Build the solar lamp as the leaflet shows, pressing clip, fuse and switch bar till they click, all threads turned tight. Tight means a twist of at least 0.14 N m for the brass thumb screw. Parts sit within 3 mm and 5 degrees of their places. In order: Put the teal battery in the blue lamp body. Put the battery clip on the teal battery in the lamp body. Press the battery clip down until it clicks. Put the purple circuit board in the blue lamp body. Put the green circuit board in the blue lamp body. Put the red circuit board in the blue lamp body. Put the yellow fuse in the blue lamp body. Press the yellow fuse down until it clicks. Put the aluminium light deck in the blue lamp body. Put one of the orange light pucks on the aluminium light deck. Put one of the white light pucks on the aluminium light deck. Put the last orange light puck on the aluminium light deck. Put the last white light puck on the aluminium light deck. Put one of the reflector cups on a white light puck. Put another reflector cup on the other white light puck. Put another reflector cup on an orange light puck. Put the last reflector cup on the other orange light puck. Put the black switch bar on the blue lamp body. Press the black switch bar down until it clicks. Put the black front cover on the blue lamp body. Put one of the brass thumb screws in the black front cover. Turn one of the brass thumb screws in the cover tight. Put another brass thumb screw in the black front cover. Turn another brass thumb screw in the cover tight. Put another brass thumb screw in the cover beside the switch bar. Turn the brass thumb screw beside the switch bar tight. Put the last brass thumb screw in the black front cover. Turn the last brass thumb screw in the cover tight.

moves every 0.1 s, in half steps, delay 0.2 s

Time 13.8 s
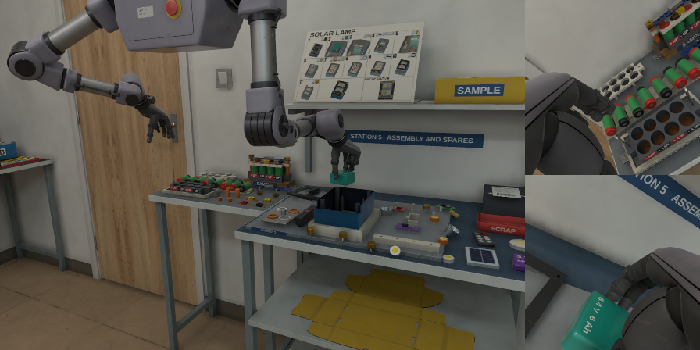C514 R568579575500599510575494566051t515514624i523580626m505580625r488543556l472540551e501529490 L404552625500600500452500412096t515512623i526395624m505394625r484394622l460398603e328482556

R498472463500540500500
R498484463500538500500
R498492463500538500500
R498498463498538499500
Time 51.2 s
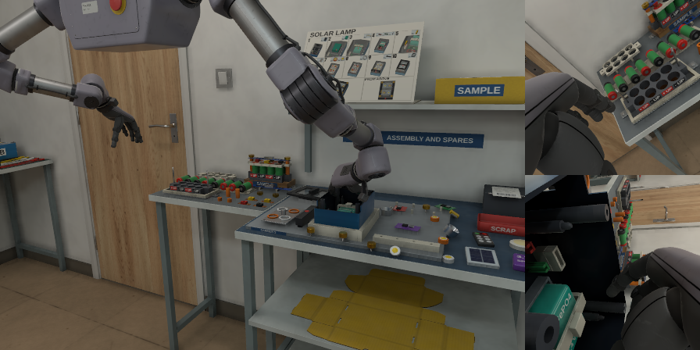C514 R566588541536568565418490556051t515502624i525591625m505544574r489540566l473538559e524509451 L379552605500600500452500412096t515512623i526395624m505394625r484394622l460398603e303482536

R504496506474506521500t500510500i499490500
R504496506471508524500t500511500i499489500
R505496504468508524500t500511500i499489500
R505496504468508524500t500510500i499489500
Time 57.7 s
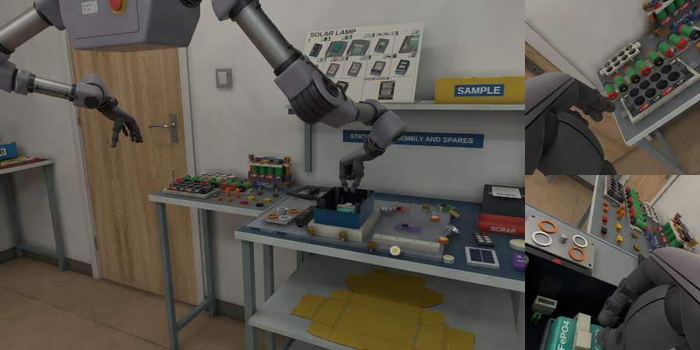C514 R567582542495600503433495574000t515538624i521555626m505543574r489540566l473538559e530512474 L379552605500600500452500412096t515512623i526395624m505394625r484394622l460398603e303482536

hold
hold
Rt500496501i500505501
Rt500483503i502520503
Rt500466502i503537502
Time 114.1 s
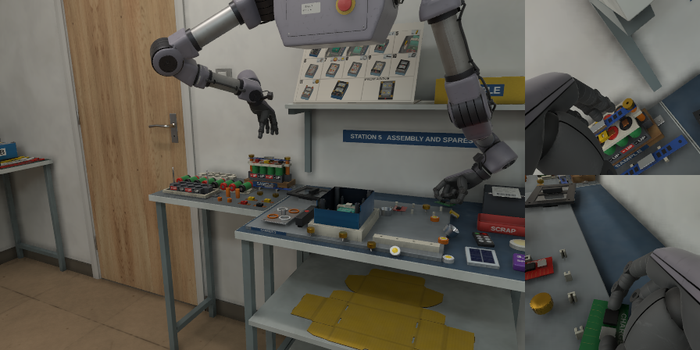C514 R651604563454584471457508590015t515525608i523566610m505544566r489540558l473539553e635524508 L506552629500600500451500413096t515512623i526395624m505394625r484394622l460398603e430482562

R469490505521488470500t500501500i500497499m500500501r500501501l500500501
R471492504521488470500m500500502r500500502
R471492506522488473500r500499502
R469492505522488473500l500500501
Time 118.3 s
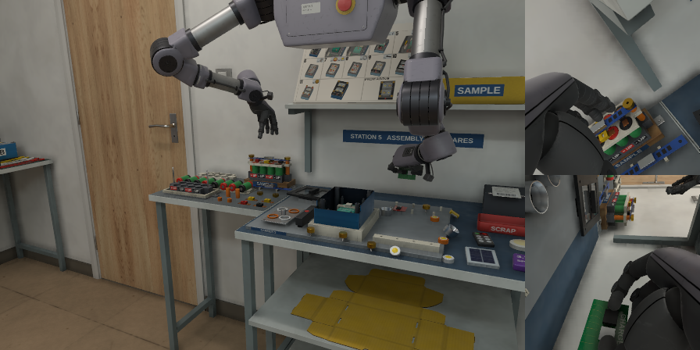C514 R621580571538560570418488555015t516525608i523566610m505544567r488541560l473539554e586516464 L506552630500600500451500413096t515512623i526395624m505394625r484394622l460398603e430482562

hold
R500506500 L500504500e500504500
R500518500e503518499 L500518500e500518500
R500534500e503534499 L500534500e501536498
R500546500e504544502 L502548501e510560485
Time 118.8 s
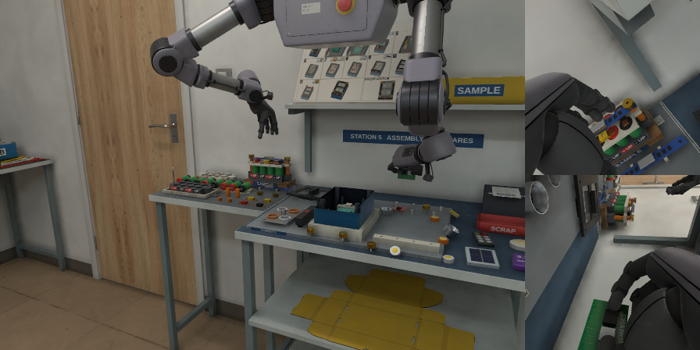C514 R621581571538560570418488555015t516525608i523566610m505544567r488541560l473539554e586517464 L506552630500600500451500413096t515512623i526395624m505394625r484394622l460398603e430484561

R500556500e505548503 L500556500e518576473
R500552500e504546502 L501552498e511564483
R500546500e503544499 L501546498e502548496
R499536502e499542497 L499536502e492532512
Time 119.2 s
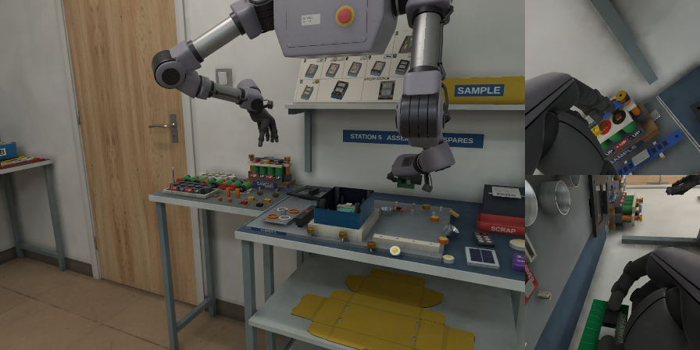C514 R621591571538560570418487555015t516525608i523566610m505544567r488541560l473539554e586527465 L506562630500600500451500413096t515512623i526395624m505394625r484394622l460398603e433496558

R500526500e497536496 L500526500e482508531
hold
L500502500
hold
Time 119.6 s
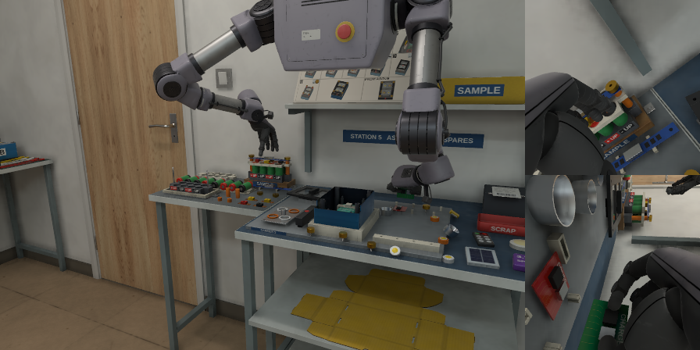C514 R621598571538560570418488555015t516525608i523566610m505544567r488541560l473539554e586534464 L506569629500600500451500413096t515512623i526395624m505394625r484394622l460398603e430500562

hold
hold
R498502499506498496500
R499504497513498491500
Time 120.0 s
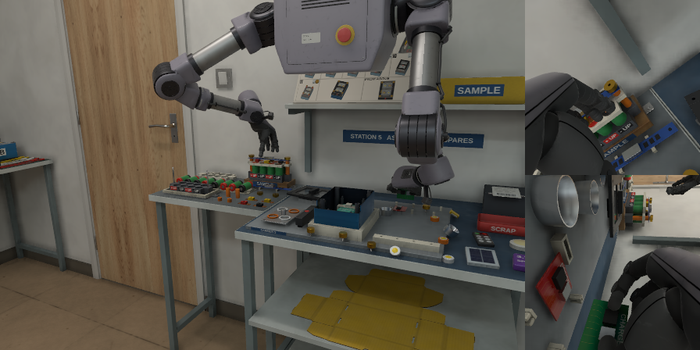C514 R621598571538560570418488555015t516525608i523566610m505544567r488541560l473539554e586534464 L506569630500600500451500413096t515512623i526395624m505394625r484394622l460398603e430500561

R500512496514498489500
R499518497511498492500
R500512500507498495500
hold
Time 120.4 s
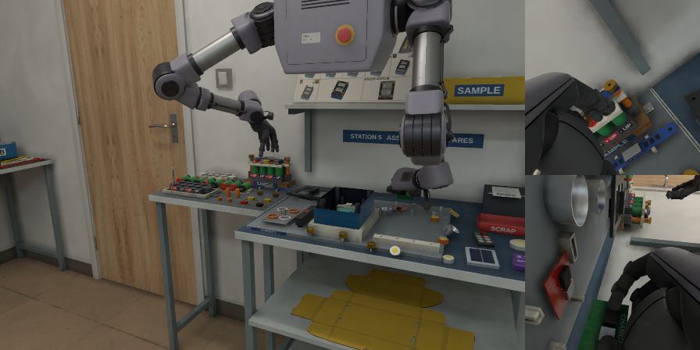C514 R621599571540552575416488554015t516525608i523566610m505544567r488541560l473539554e589533463 L506569629500600500451500413096t515512623i526395624m505394625r484394622l460398603e430500561

hold
hold
R497502501499500497500
R497504501495500491500
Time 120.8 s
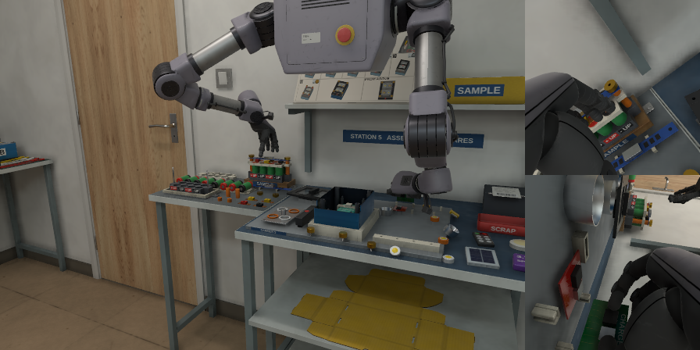C514 R621600571541550576416488553015t516525608i523566610m505544567r488541560l473539554e590533462 L506569630500600500451500413096t515512623i526395624m505394625r484394622l460398603e430500561

R497504501494500490500
hold
hold
R500504500498500499500
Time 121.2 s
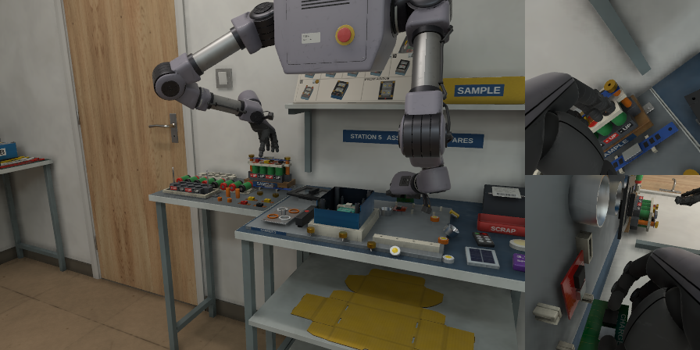C514 R621601571543550575415494553015t516525608i523566610m505544567r488541560l473539554e586533464 L506569630500600500451500413096t515512623i526395624m505394625r484394622l460398603e430500561

hold
R497504501
R497504501502500501500
R500508500503500504500 L500500500
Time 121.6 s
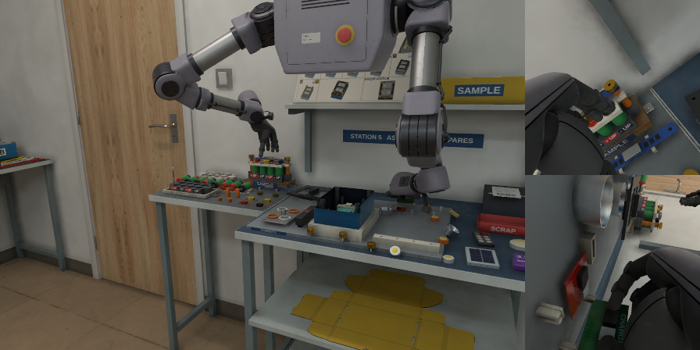C514 R620601571543551575415495553015t516525608i523566610m505544567r488541560l473539554e586534464 L506569630500600500451500413096t515512623i526395624m505394625r484394622l460398603e430500561

hold
hold
R500500500
hold
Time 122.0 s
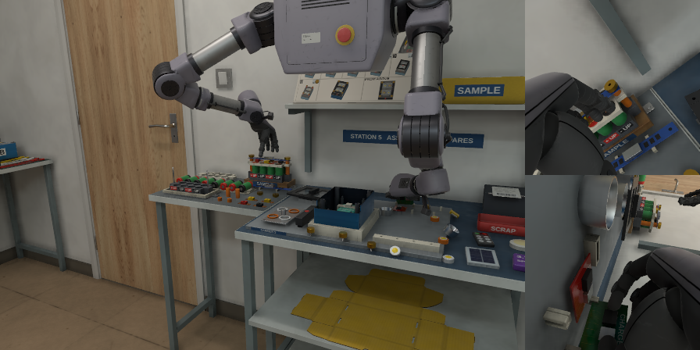C514 R620602571543550575415493553015t516525608i523566610m505544567r488541560l473539554e587534464 L506569630500600500451500413096t515512623i526395624m505394625r484394622l460398603e430500561

hold
R500502500501500503500
R500508500502500505500
R501512498504500506500
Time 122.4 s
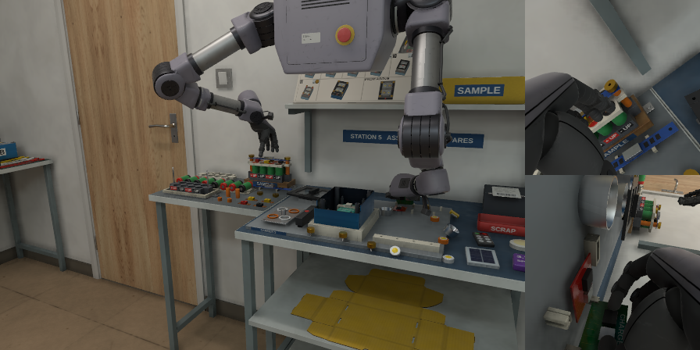C514 R620603571543550575415493553015t516525608i523566610m505544567r488541560l473539554e588534464 L506569630500600500451500413096t515512623i526395624m505394625r484394622l460398603e430500561

R503512499505498507500
R503508499505498507500
hold
hold
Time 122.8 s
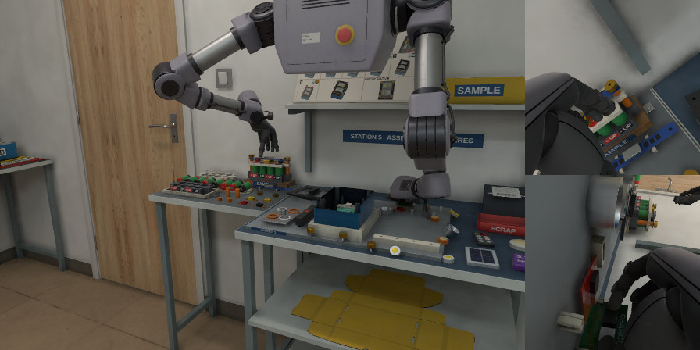C514 R621605571540550577416487552015t516525608i523566610m505544567r488541560l473539554e593535464 L506569630500600500451500413096t515512623i526395624m505394625r484394622l460398603e430500561

hold
hold
Rt500501499i500498499
Rt500501500i500499500
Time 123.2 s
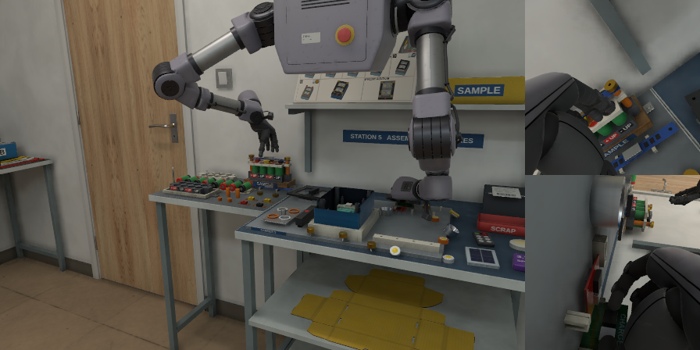C514 R621605571539550577416486552015t516525608i523566610m505544567r488541560l473539554e593535464 L506569630500600500451500413096t515512623i526395624m505394625r484394622l460398603e430500561

Rt500499500i500501500
hold
Rt500498500i500502500
Rt500496500i501505500m500499503r500499502l500499502
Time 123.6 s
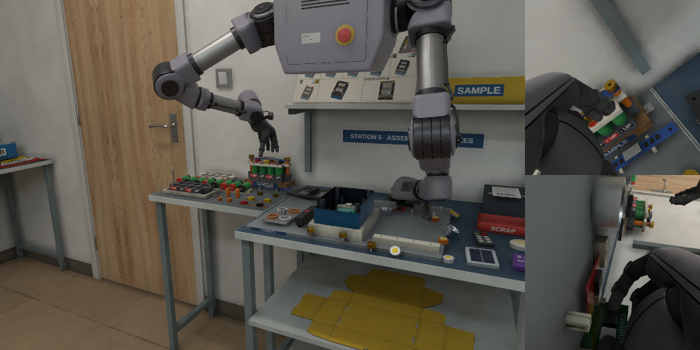C514 R621605571539550577416486552016t516524608i523566610m505544567r488541560l473539554e593535464 L506569630500600500451500413096t515512623i526395624m505394625r484394622l460398603e430500561

Rt500494500i501507500m500499505r500499504l500499504
Rt500496500m500499505r500499505
Rt500499500m500500504r500500504l500500503
R500496500l500500502
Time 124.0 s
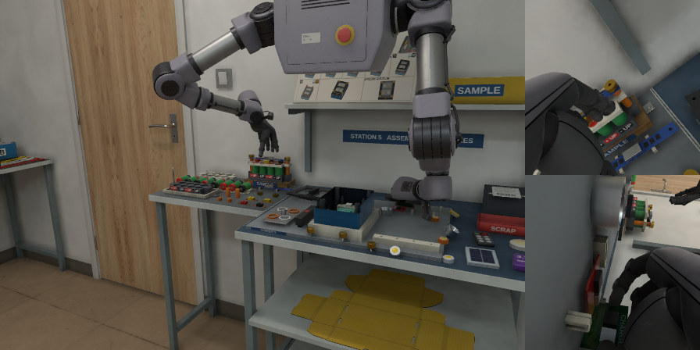C514 R621605571539550577416486552024t516519608i523573610m505543572r489540563l473538557e593535464 L506569630500600500451500413096t515512623i526395624m505394625r484394622l460398603e430500561

R500482500
R500468500r500500501
R500458500
R500458500
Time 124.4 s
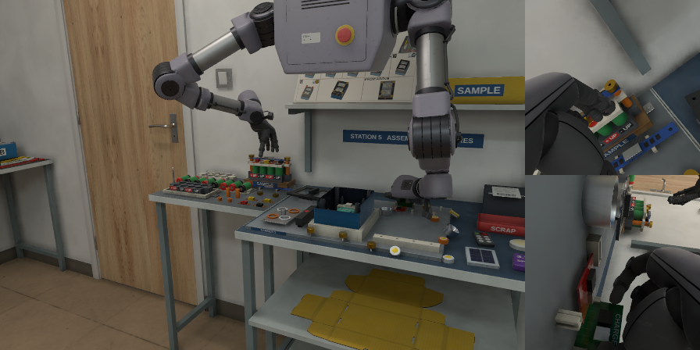C514 R621602571539550577416486552024t516519608i523574610m505543574r489540566l473538559e592534462 L506569630500600500451500413096t515512623i526395624m505394625r484394622l460398603e430500562

R500472500
R500488500
hold
hold
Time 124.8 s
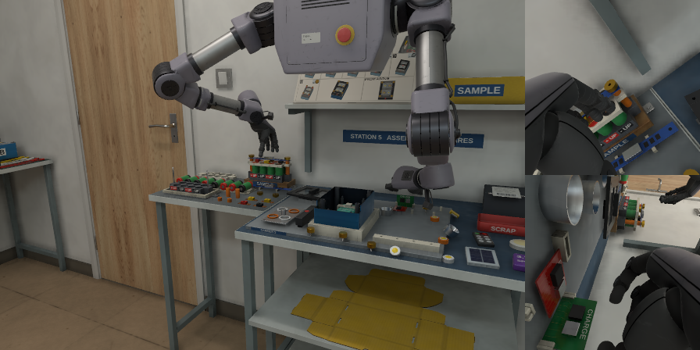C514 R621596571539550577416486552024t516519608i523574610m505543574r489540566l473538559e590532460 L506569630500600500451500413096t515512623i526395624m505394625r484394622l460398603e430500561

hold
hold
hold
hold
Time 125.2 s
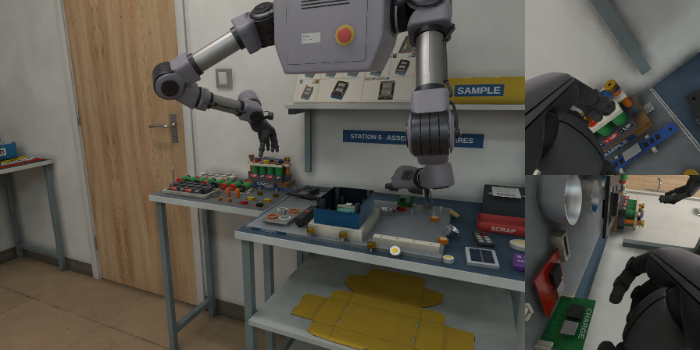C514 R621596571539550577416486552024t516519608i523574610m505543574r489540566l473538559e590532460 L506569630500600500451500413096t515512623i526395624m505394625r484394622l460398603e430500561

Rt500498505i500504506m500500506
Rt499489513i501514514m500506526
Rt499477515i502525514m500525544
Rt500473510i502526508m500557544
Ri501515502m500552526
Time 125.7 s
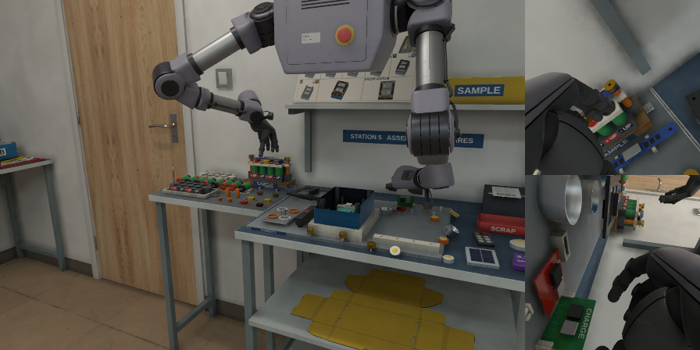C514 R621596571539550577416486552044t515509620i524588623m505548599r489540566l473538559e590532460 L506569630500600500451500413096t515512623i526395624m505394625r484394622l460398603e430500561

Ri501507499m500540507
Rt500496499m500517500
hold
hold
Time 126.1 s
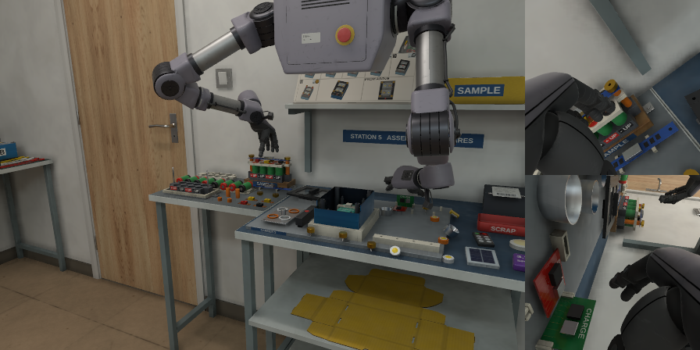C514 R621596571539550577416486552096t515490624i526605625m505604625r489540566l473538559e590532460 L506569630500600500451500413096t515512623i526395624m505394625r484394622l460398603e430500561

R500478500t500505501i500498501m500498500
R500458500t500509501i499494501m500494500
R500448500t500511501i499491501m500490500
R499448502t500511500i499490500m500489500
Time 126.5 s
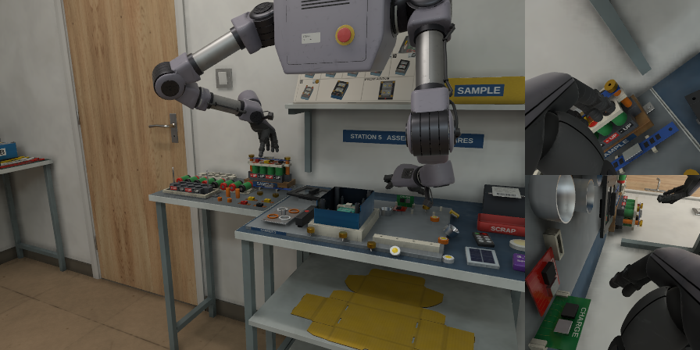C514 R621592571539550577416486552095t515493624i526603625m505604626r489540566l473538559e589531459 L506569630500600500451500413096t515512623i526395624m505394625r484394622l460398603e430500561

R499446502t500511500i499490500m500489500
R500450500t500511500i499490500m500489500
R501468498t500511500i499490500m500489500
R500490500t500511500i499490500m500489500
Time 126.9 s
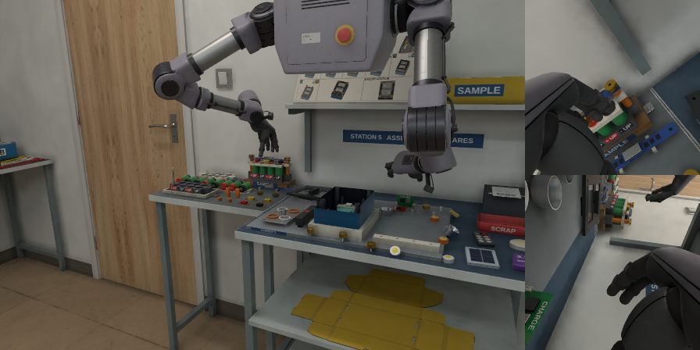C514 R621581571539550577416486552068t515507624i524589626m505590626r489540566l473538559e586529457 L506569630500600500451500413096t515512623i526395624m505394625r484394622l460398603e430500562

Rt500511500i499490500m500489500
Rt500510500i499489500m500489500
Rt500509500i499489500m500488500
Rt500509500i499489500m500488500
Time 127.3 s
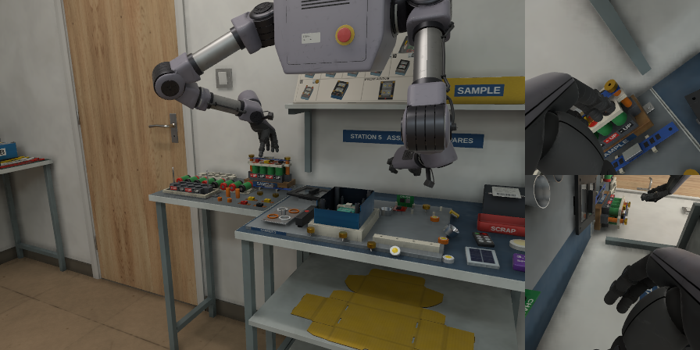C514 R621579571539550577416486552043t515519625i523577626m505577626r489540566l473538559e586528456 L506569630500600500451500413096t515512623i526395624m505394625r484394622l460398603e430500562

Rt500508500i499494500m500494500
Rt500503500i499493500m500495500
Rt500503500m500497500 B497503500
Rt500503499i500496499m500496499r500500499 B491508500
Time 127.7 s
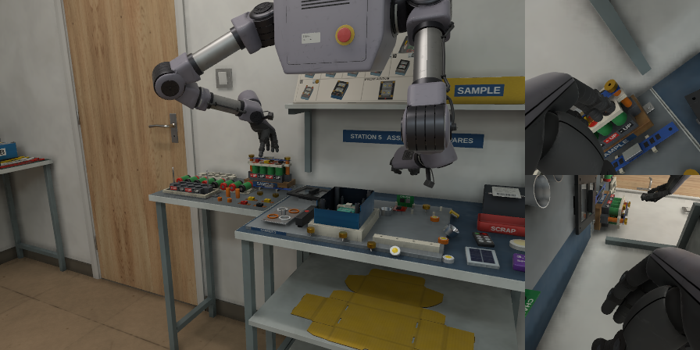C514 R621579571539550577416486552023t515528625i522567626m505566626r489540566l473538559e586528456 L506569630500600500451500413096t515512623i526395624m505394625r484394622l460398603e430500561

Rt499500500i500499500m500498500r500499500 B482514500
R495500497t500501500m500499500r500499500 B474519499
Ri500501500r500500501 B466525499
Rt500501500r500501500 B459531499
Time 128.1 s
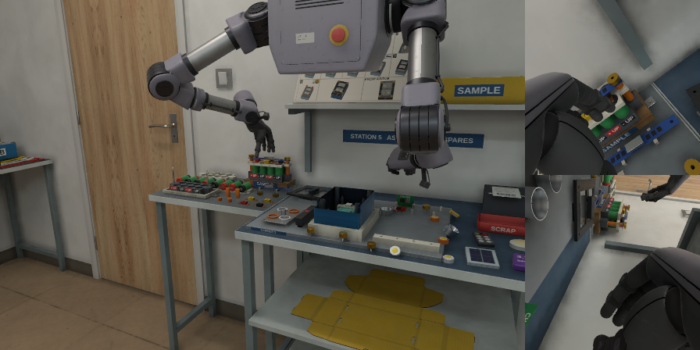C514 R614579568539550577416486552019t515529624i522563626m505563626r489539566l473538559e579528453 L499569627500600500451500413096t515512623i526395624m505394625r484394622l460398603e423500559

B455535500
B450538499
B446541499
B443543499
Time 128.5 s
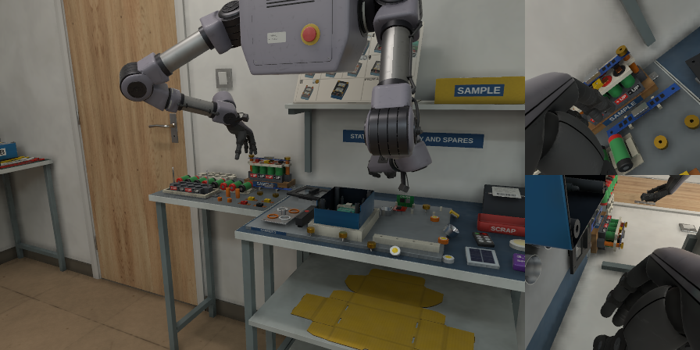C514 R593579559539550577416486552018t515530624i522564625m505563626r489540566l473538559e558528444 L479569618500600500451500413096t515512623i526395624m505394625r484394622l460398603e402500550

B441545499
B443543499
B445542499
B447541499
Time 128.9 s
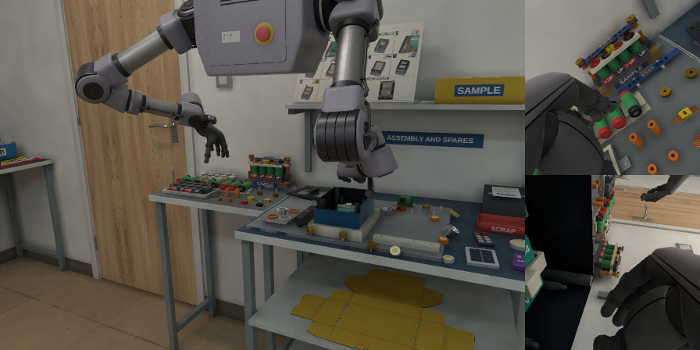C514 R565579547539550577416486552018t515530624i522564625m505563626r489540566l473538559e530528432 L451569606500600500451500413096t515512623i526395624m505394625r484394622l460398603e375500538

B449539499
B455534499
B460530499
B467525500
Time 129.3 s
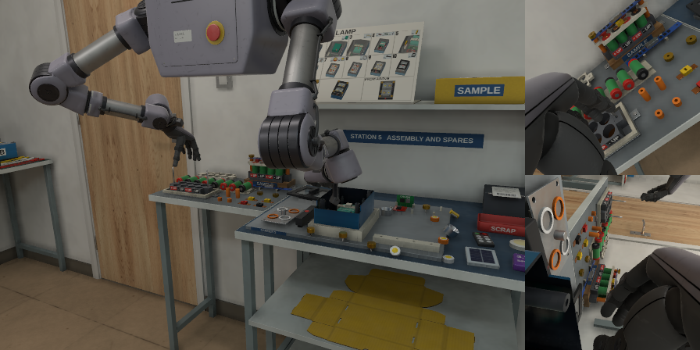C514 R541579536540550577416486552018t515530624i522564625m505563626r489540566l473538559e506528422 L427569596500600500450500413096t515512623i526395624m505394625r484394622l460398603e351500529

B474519500
B483513500
B491507499
hold
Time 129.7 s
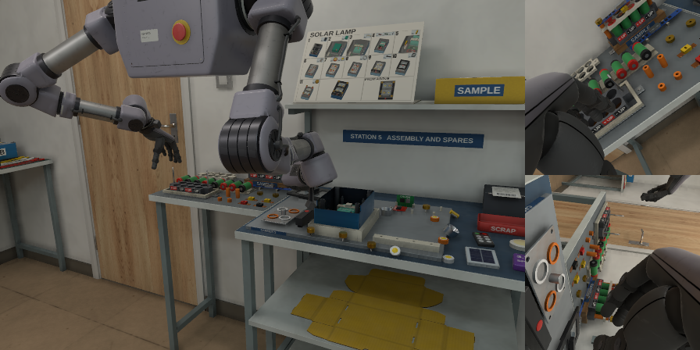C514 R528579531540550577416486553018t515530624i522564625m505563626r489540566l473538559e493528416 L414569590500600500450500413096t515512623i526395624m505394625r484394622l460398603e338500523

hold
hold
hold
R504500502499502502500
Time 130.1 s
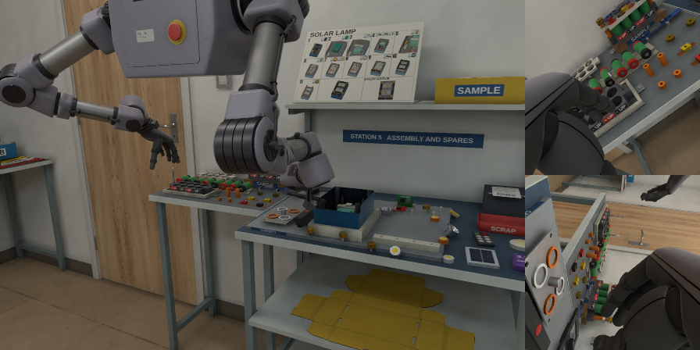C514 R528579530540550577416486553018t515530624i522564625m505563626r489540566l473538559e492528416 L414569590500600500450500413096t515512623i526395624m505394625r484394622l460398603e337500523

R529498514492512507500
R556498527487524514500
R571496537483532516500
R574496536483534516500
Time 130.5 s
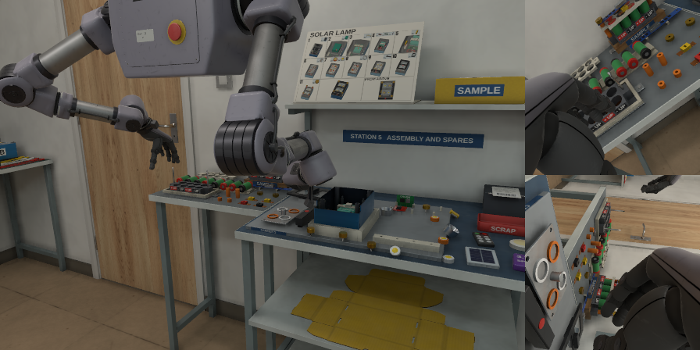C514 R533579533543556571421484560018t515530624i522564625m505563626r489540566l473538559e492531420 L414569590500600500450500413096t515512623i526395624m505394625r484394622l460398603e337500523

R575496537483534516500
R574498536483534516500
R575498537482534518500
R575498537482534518500
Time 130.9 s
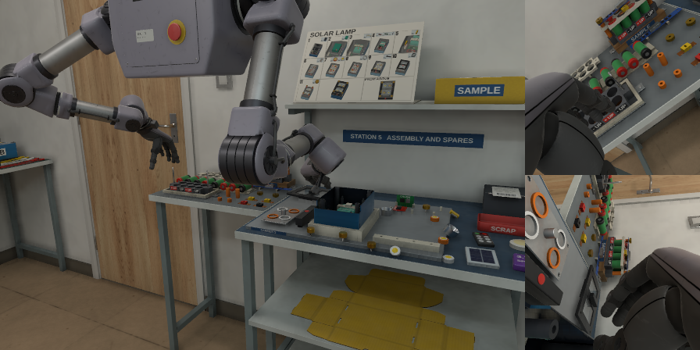C514 R549579540550569553439484578018t515530624i522564625m505563626r489540566l473538559e493538433 L414569590500600500450500413096t515512623i526395624m505394625r484394622l460398603e337500523

R578496536484534519500
R576498535486534520500
R578498536489534522500
R577498538489534522500
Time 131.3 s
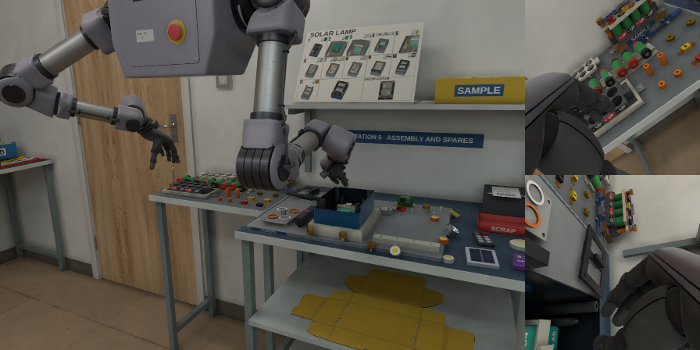C514 R564579546549581533461487591018t515530624i522564625m505563626r489540566l473538559e503545446 L414569590500600500450500413096t515512623i526395624m505394625r484394622l460398603e337500523

R578498536491532522500
R576498535492532521500
R577502533494532522500
R579506534496534522500
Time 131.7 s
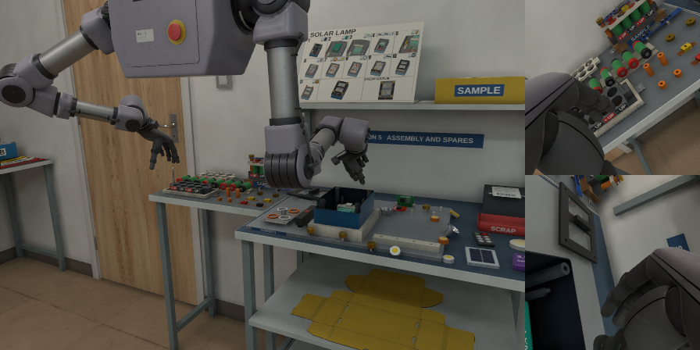C514 R580579553541589517485488598018t515530624i522564625m505563626r489540566l473538559e517547459 L414569590500600500450500413096t515512623i526395624m505394625r484394622l460398603e337500523

R579514534499534524500
R577520533502532523500
R577524533504532524500
R580524532505532522500
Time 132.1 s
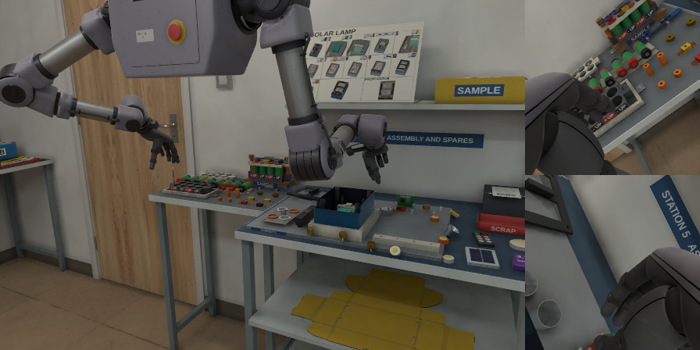C514 R595582560528596508510489599018t515530624i522564625m505563626r489540566l473538559e531545470 L414569590500600500450500413096t515512623i526395624m505394625r484394622l460398603e337500523

R578526531505532522500
R575526532505532522500
R575526532505532522500
R574524531506530521500
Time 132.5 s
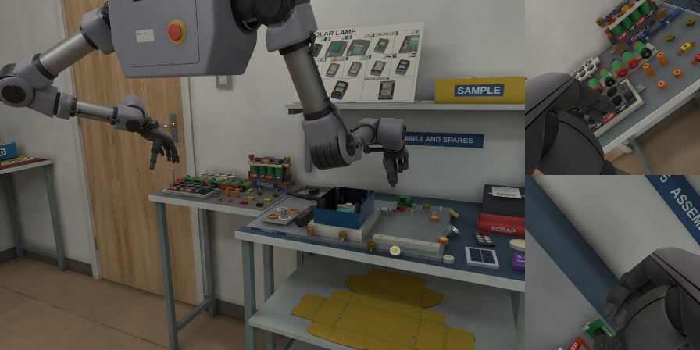C514 R611588567513599505534490593018t515530624i522564625m505563626r489540566l473538559e543540482 L414569590500600500450500413096t515512623i526395624m505394625r484394622l460398603e337500523

R548516519503520512500
hold
hold
hold
